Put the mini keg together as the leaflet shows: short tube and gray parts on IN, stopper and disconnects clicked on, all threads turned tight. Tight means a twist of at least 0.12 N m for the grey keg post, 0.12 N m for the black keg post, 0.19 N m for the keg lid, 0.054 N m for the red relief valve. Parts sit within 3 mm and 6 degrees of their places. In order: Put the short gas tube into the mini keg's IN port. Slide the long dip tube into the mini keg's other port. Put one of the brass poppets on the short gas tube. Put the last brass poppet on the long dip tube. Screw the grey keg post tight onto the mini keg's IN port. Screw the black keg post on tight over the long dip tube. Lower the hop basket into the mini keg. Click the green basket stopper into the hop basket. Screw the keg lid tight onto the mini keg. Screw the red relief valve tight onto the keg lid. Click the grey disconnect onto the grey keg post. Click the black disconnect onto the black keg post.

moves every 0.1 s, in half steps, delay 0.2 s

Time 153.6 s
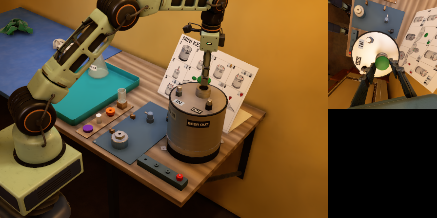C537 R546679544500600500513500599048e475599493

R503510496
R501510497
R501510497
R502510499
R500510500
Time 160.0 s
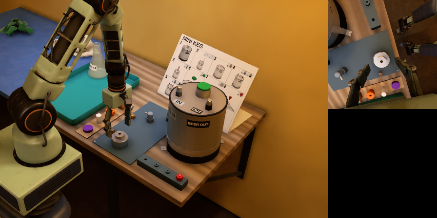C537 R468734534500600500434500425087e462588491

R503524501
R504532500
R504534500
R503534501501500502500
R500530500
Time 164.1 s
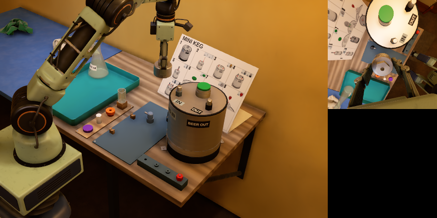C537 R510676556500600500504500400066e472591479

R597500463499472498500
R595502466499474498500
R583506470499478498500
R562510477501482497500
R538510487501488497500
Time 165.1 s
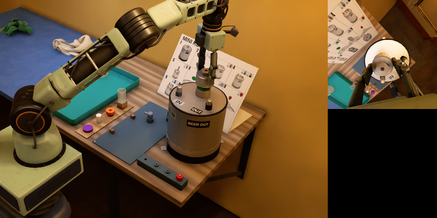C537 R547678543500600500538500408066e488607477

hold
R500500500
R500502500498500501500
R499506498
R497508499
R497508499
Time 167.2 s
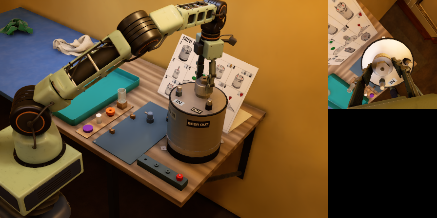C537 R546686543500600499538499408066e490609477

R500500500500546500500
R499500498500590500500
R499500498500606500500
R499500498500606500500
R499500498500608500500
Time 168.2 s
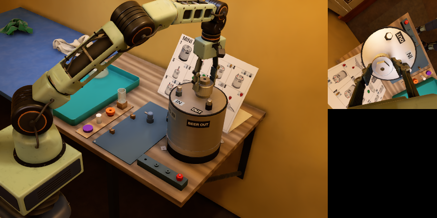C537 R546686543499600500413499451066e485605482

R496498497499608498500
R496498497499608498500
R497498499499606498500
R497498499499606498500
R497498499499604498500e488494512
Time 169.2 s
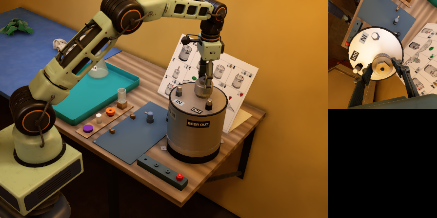C537 R546687543500600501495499600066e478600490

R498498501500606500500
R498498501500608500500
R500498500500608500500
R500498500500606500500
R500498500500606500500
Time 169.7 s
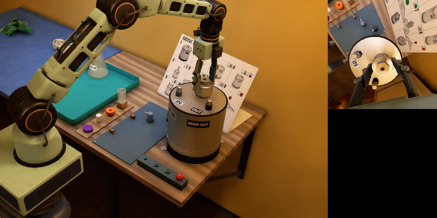C537 R546687543501600500582500557066e474600496

R500498500499606498500e493504514
R500496500499608498500
R502496499499600498500
R502496499499562498500
hold
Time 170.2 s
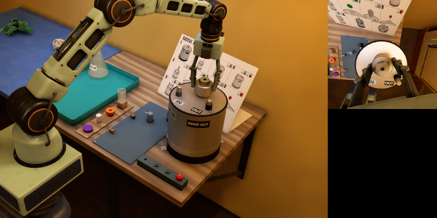C537 R546687543500600499592500461066e472601500

hold
R500496500499500498500
hold
R502498499499500498514
hold
R500498500500496500500
R498502501500476500500
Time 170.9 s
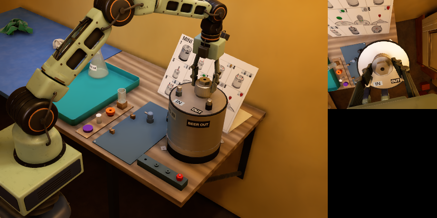C537 R546687543500600499584500445067e471602502

R500502500500450500500
R497500499500426500500
R499500498500408500500
R500502500498398501500
R500502500498396501500
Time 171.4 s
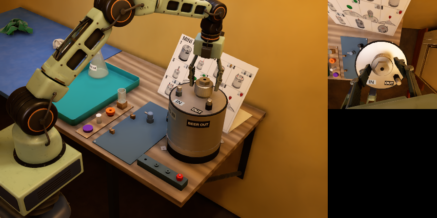C537 R546687543501600499597499477080e472601500

R500502500501396502500
R499500498501398502500
R499500498500400500500
R498500501500398500500
R500498500500396500500
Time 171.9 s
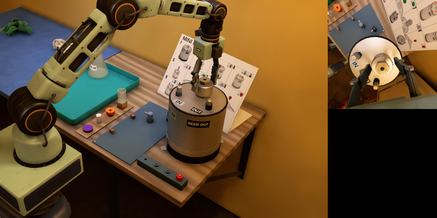C537 R546687543500600500573500568080e474600495

R500500500500396500500e517502479
R500500500498398501500
R500500500498398501500
R500500500501398502500
R500502500501398502500
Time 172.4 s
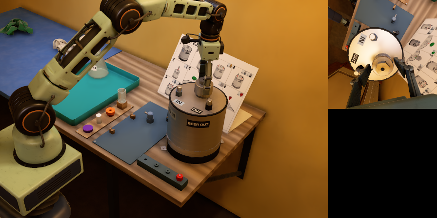C537 R546687543500600500483500599080e478601490

R500502500500398500500
R498500501500398500500
R498500501500396500500
R502500499500398500500
R500500500500396500500e517510481
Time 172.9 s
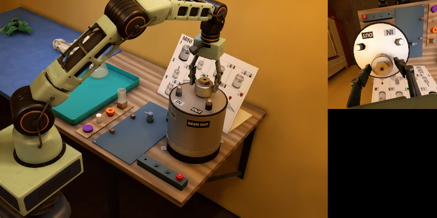C537 R546687543500600500409500541080e481602486

R499500498500396500500
R499502498498398501500
R500500500498398501500
R499500503501398502500
R500500500501398502500
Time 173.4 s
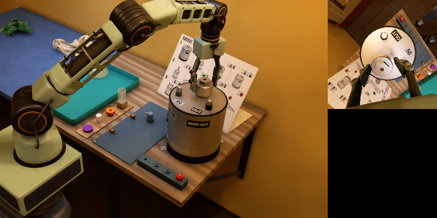C537 R546687543500600500415499447080e485604482

R502500499500398500500
R500502500500398500500
R499502498500396500500e516512482
R500500500500406500470
R500500500500442500500
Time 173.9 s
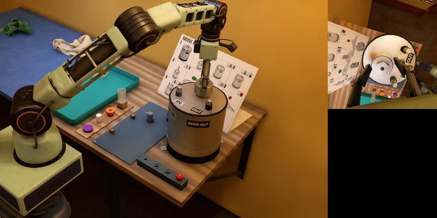C537 R546687543499600499498499400080e488607479

R498500501500484500500
R500500500500522500500
R500500500500550500500
R500500500500578500500
R500500500500598500500
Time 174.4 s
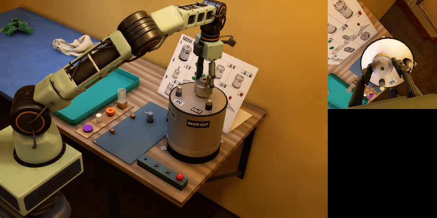C537 R546687543500600499535499406066e490609477

R499500498500606500500
R499500498500608500500
R499500498499606498500
R499500498499606498500
R500500496499606498500e489490505
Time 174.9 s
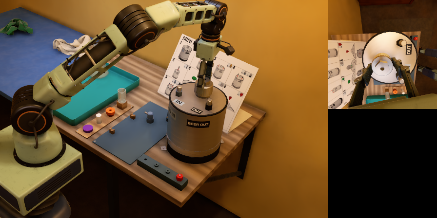C537 R546687543499600499449499414066e487606481

R498498496499606498500
R498498496499606498500
R498498496499608498500
R498498496499608498500
R497498495499608498500
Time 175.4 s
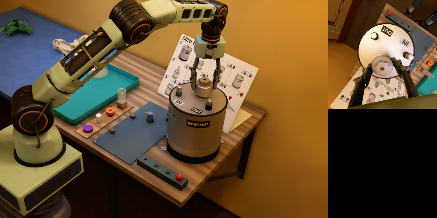C537 R546687544499600500400499497066e484604484

R497498495499608498500
R496498495499606498500
R496498497497606499500
R496498497497608499500
R496498497498608501500
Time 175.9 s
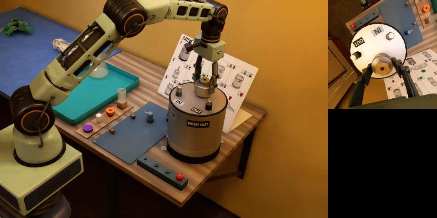C537 R547687543500600501446499584066e479601488

R496498497498606501500e490498516
R496498497498606501500
R497498499498608501500
R497498499498608501500
R497498499498606501500
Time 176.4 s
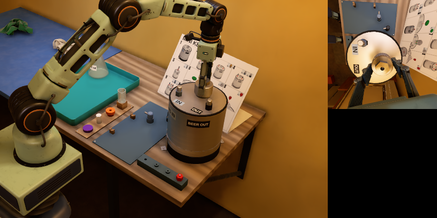C537 R547688543501600501543499590066e476600493

R497498499498606501500
R497498499500606500500
R498496501500606500500
R500496500500606500500
R500496500500608500500e495506513
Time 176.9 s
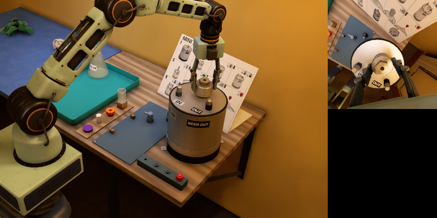C537 R546688543501600500600499510066e472600499

R500496500500600500500
R500496500500562500500
R502496499500522500500
hold
hold
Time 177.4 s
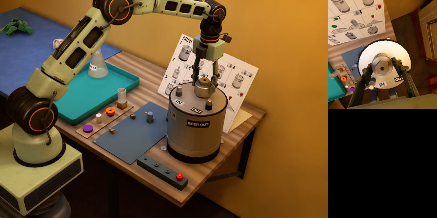C537 R546688543500600499571499430066e470601503

R502496499500498500514
R502496499500494500500
R501498497500474500500
R497502499500450500500
R498502501498424501500
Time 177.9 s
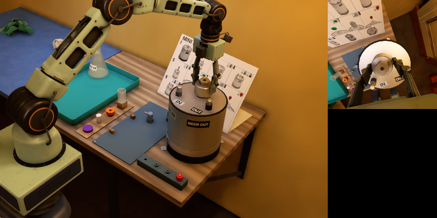C537 R546687543500600499571499430075e470601503

R500502500498404501500
R500502500501398502500
R499500498501396502500
R500500500500394500500
R501500502500394500500
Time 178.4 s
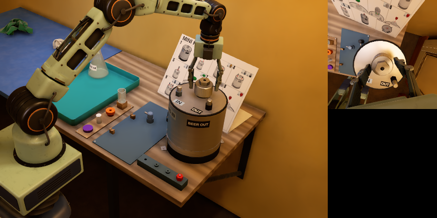C537 R546688543500600499600500496080e472600499

R500500500500394500500
R500500500500394500500
R500500500498394501500
R500500500498394501500e518504478
R500500500501396502500
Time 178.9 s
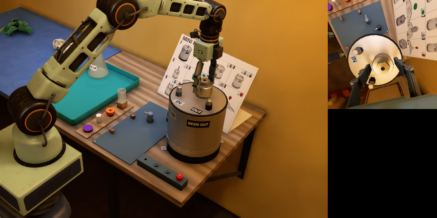C537 R546688543501600500557499582080e475600494

R499500498501394502500
R500500500500394500500
R499500503500396500500
R500502500500396500500
R500502500498394501500
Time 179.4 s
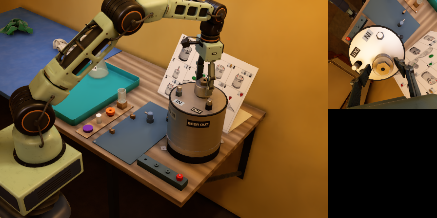C537 R546687543500600500460500592080e479601489

R500500500498394501500
R500500500500396500500
R500500500501394502500
R500500500501394502500
R500502500500394500500e517512481
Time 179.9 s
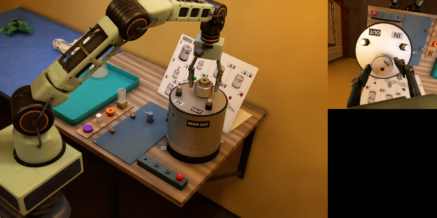C537 R546688543500600500401500517080e482602485

R497500499500394500500
R500500500500394500500
R501500502500396500500
R500500500500396500500
R499500498500396500500
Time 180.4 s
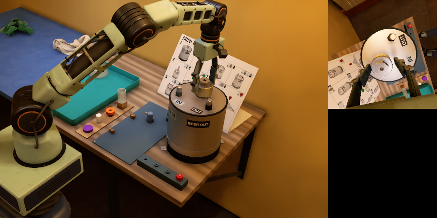C537 R546687543499600500434500425080e486605481

R500502500500396500500
R499502503500402500470
R500500500500440500500
R499500498500484500500
R500500500500522500500
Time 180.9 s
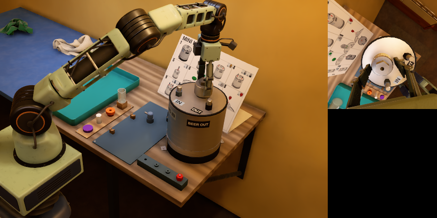C537 R546688543500600499525499403077e489608478

R500500500500548500500e499500503
R500500500500576500500
R499500498500596500500
R499500498500604500500
R499500498500606500500
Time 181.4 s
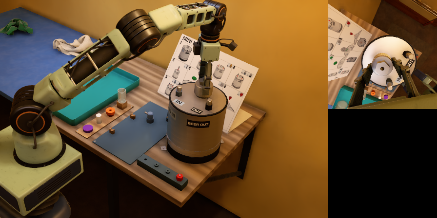C537 R546688543500600499499499400066e489608478

R499500498500606500500
R499500498500606500500
R498500496500606500500
R498500496500604500500
R498500496500604500500e489490510
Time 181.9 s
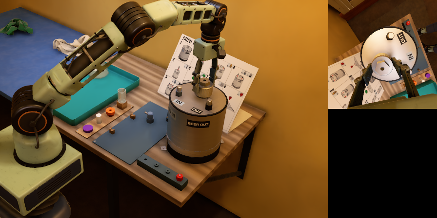C537 R546688543499600500415499447066e485605482

R498500496499608498500
R498500496499606498500
R498500496499604498500
R498500496499606498500
R496500497500608500500
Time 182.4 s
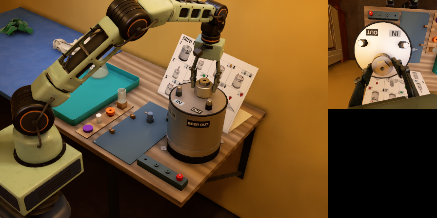C537 R546688543500600501410499543066e482602486

R496500497498604501500
R496498497498606501500e489496514
R496498497498606501500
R496498497500606500500
R496498497500606500500
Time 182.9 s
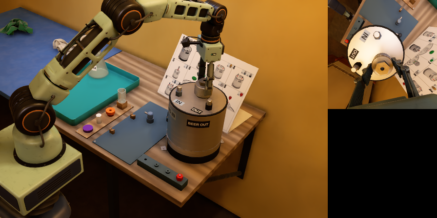C537 R547688543500600501488499599066e478601490

R497498499500604500500
R497498499500606500500
R497498499500606500500
R497498499500606500500
R497498499500606500500
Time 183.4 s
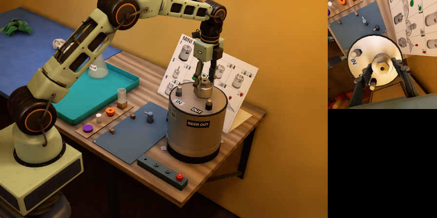C537 R546688543500600500578500563066e474600496

R499498498500604500500
R500498500499606498500e492504515
R500498500499606498500
R500498500499600498500
R500498500499562498500
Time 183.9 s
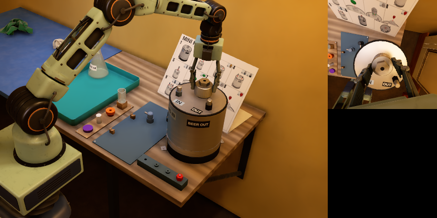C537 R546689543500600500595500469066e471601501

hold
hold
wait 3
R502496499
hold
hold
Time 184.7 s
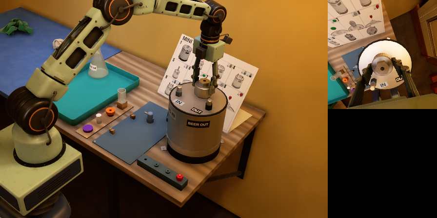C537 R546689543500600499570500429066e470602503

R502494499499500498514
R502494499499496498500
R501496497499476498500
R497502499498452501500
R500502500498430501500
R500502500500418500500
R500500500501412502500
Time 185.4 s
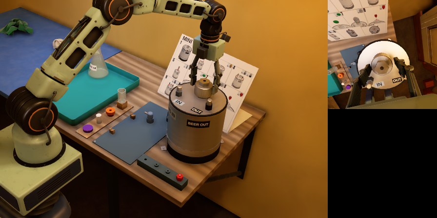C537 R546688543500600499582499443080e470601502

R500500500501410502500
R500502500500410500500
R500502500500412500500
R500498500500412500500
R500500500500412500500
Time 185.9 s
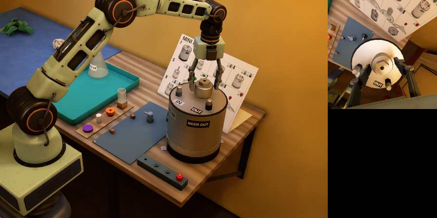C537 R546688543500600500598500522080e473600498

R498500501500410500500
R500500500498416501470e515502480
R500500500498448501500
R500500500501488502500
R498500501500522500500
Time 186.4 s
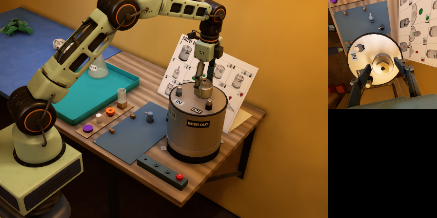C537 R546688543501600500549500587080e476600494

R499500498500548500500
R499500498500568500500
R499500498500580500500
R499500498500586500500
R499500498500584500500
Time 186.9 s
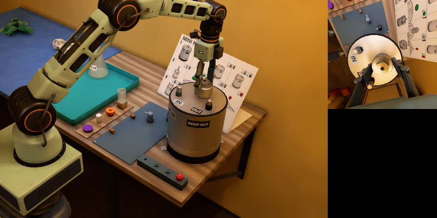C537 R546688543500600500568500573065e475600495

R499500498500586500500
R499500498499582498500
R499500498499564498500
R499500498499548498500
R499500498499542498500
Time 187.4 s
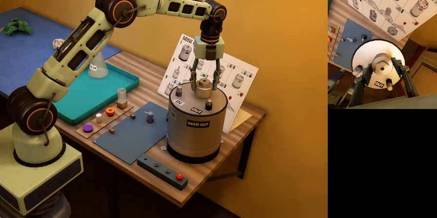C537 R546688543500600500600500502065e473601499

R499500498499538498500
R501500497499526498500
hold
R500500500500498500500
hold
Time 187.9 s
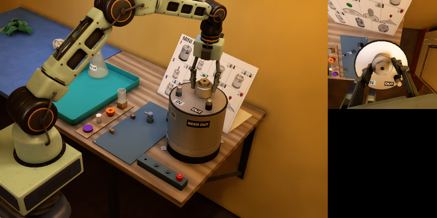C537 R546688543500600499595500470065e472601501

hold
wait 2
R500500500500504500500
R500500500500508500500
R500500500500508500500
hold
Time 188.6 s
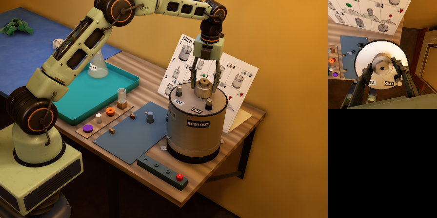C537 R546688543500600499595500469065e472601501

hold
hold
hold
R500502500
hold
hold
R500502500500506500523
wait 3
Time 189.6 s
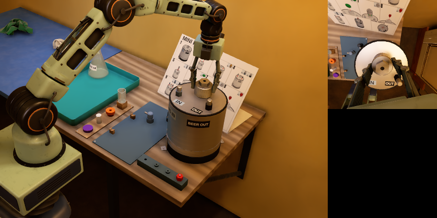C537 R546688543500600499595500468066e472601501

hold
hold
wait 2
R500492500
R500484500500500500495
R498470496
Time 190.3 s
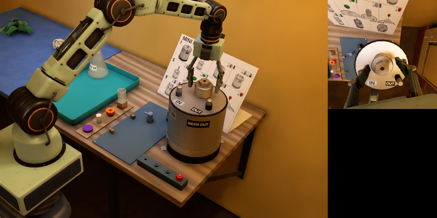C537 R546689543500600499594500466088e472601501

R496462491500496500484
R491458476500486500500
R486464456500476500482
R479478432500464500500
R471490416501456502483
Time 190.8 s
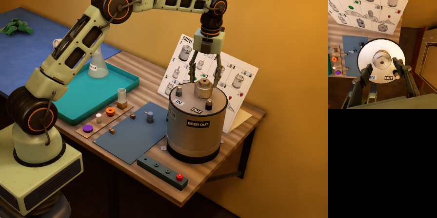C537 R545680541500600499595500470071e469598499

R469496406501450502500
R466498401501448502488
R466500401498446501500
R467500403498446501500
R467502403499446503500
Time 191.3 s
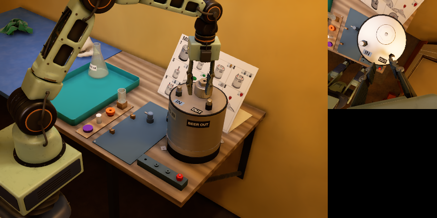C537 R538677518500600500599500512043e460584484

R469504406501448502500
R473520420500448500500
R479538437498448501500
R487564458498446501500
R492584473498446501500
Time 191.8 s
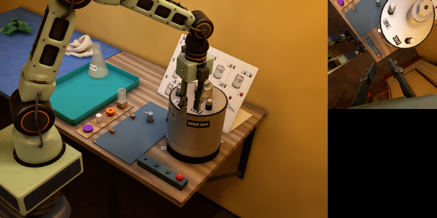C537 R529679492500600501581499559042e451576471

R496596486498446501500
R497602493500446500500
R498602492500450500500
R498596492500456500500e556530496
R497592495500464500500
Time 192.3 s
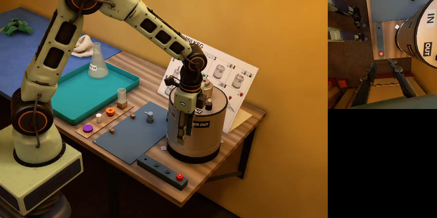C537 R527703485499600500541500591042e459580470

R498582496499474498500
R497570499499486498500
R500552500
R500534500502500499500
R500520500
